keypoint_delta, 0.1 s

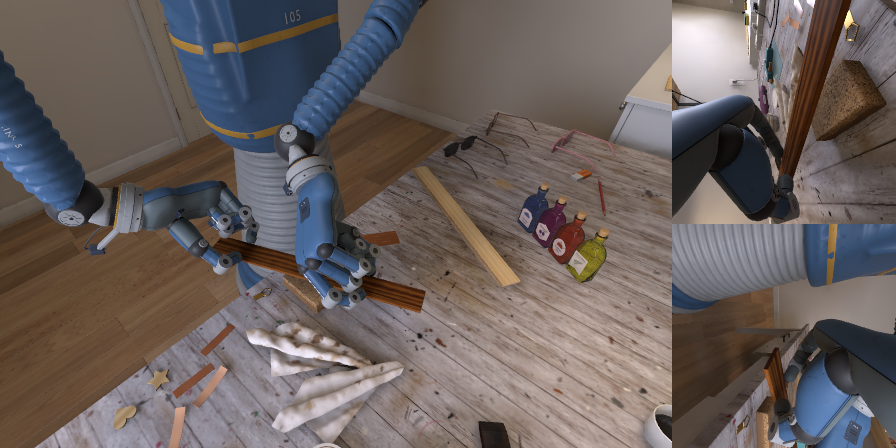R -209 547 531, 74 61 -28, 36 -1 93, 19, tips 30 44 176, 31 106 178, 11 72 101, -19 69 90. L 42 549 433, 74 62 -28, 36 -1 93, 20, tips 29 -44 176, 31 -106 178, 11 -72 101, -18 -68 90. Camera 623, -3 67 74, 100 4 0

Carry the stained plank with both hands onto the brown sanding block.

R492508498506501513495502485t500509497i501491497r500500500 L491508502495499487506498515t501490497i501509496m500500500r500501500
